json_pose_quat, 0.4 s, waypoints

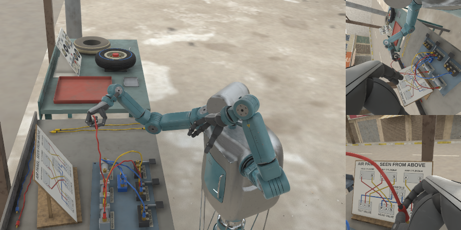R 625 -350 1115, 13 70 -71, 98 -19 -1, 2, tips 19 34 106, 18 57 107, 7 45 63. L 388 274 1393, 58 5 -81, 0 100 7, 96, tips 15 12 123, 21 -106 124, 4 -106 125. Base. Camera 945 1315 2153, -35 -80 -49, -93 36 7
{"right": {"position": [0.625, -0.350, 1.115], "rotation": [0.248, -0.714, -0.586, -0.292], "gripper": 0.002, "thumb": [0.019, 0.034, 0.106], "index": [0.018, 0.057, 0.107], "middle": [0.007, 0.045, 0.063]}, "left": {"position": [0.388, 0.274, 1.393], "rotation": [0.306, 0.011, 0.951, 0.031], "gripper": 0.096, "thumb": [0.015, 0.012, 0.123], "index": [0.021, -0.106, 0.124], "middle": [0.004, -0.106, 0.125]}, "base": [0.000, 0.000, 0.000]}

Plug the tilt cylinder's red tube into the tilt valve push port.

{"right": {"position": [0.625, -0.349, 1.116], "rotation": [0.247, -0.714, -0.587, -0.292], "gripper": 0.000, "thumb": [0.019, 0.041, 0.103], "index": [0.020, 0.050, 0.102]}, "left": {"position": [0.388, 0.276, 1.392], "rotation": [0.306, 0.011, 0.951, 0.030]}, "base": [0.004, 0.087, -0.127]}
